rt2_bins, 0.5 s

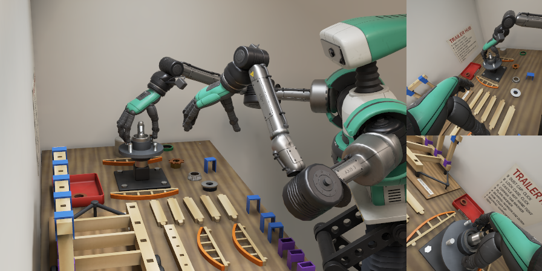R 692 -75 1000, 0 0 -100, 84 54 0, 72, tips 15 3 125, 21 90 126, 4 90 126, -12 90 122, -28 92 108. L 472 157 1114, -7 -25 -96, -97 25 0, 96, tips 15 12 123, 21 -106 124, 4 -106 125, -13 -107 122, -28 -104 102. Base. Camera 423 1559 1541, 5 -95 -31, -100 -6 2

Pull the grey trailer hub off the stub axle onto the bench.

0 128 129 117 128 128 128 67 128 128 128 128 127 128 128 125 128 128 125 128 128 126 129 128 128 128 128 128 128 0 128 128 128 128 128 128 128 128 128 128 128 128 128 128 128 128 128 128
